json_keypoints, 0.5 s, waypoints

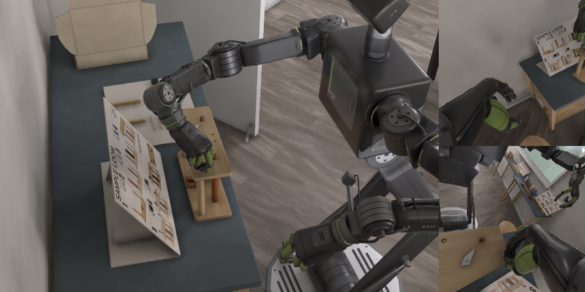R 503 10 220, -1 1 -100, -64 77 1, 19, tips 16 29 124, 23 62 125, 6 63 125, -10 43 56, -22 42 51. L 377 425 299, 4 -27 -96, -99 8 -7, 36, tips 15 -21 124, 23 -72 126, 6 -72 126, -10 -40 66, -21 -39 60. Base. Camera 779 1195 1410, -20 -71 -68, -96 28 0
{"right": {"points": [503.6, 9.1, 340.1, 515.1, -5.1, 219.9, 490.0, 24.7, 220.3], "thumb": [16.0, 28.6, 124.4], "index": [23.3, 61.7, 125.4], "middle": [6.3, 63.3, 125.2], "ring": [-10.0, 43.2, 55.8], "little": [-21.8, 41.7, 51.1]}, "left": {"points": [372.5, 458.4, 414.1, 349.4, 427.8, 296.9, 405.0, 423.1, 300.6], "thumb": [15.0, -21.1, 124.5], "index": [23.4, -72.0, 125.8], "middle": [6.0, -72.1, 125.5], "ring": [-10.1, -40.4, 66.2], "little": [-21.5, -38.8, 59.9]}, "base": [0.0, 0.0, 0.000]}

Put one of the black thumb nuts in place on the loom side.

{"right": {"points": [503.0, 7.7, 340.0, 509.8, -1.0, 219.9, 494.1, 17.7, 220.1], "thumb": [17.5, 44.5, 119.5], "index": [22.7, 53.8, 123.4], "middle": [6.0, 56.4, 122.3], "ring": [-10.4, 42.8, 55.8], "little": [-21.1, 40.9, 51.7]}, "left": {"points": [372.4, 458.3, 414.1, 349.1, 427.8, 297.0, 405.2, 423.0, 300.6], "thumb": [15.2, -20.8, 124.5], "index": [23.4, -72.2, 125.9], "middle": [6.8, -72.5, 125.3], "little": [-21.5, -38.8, 59.3]}}
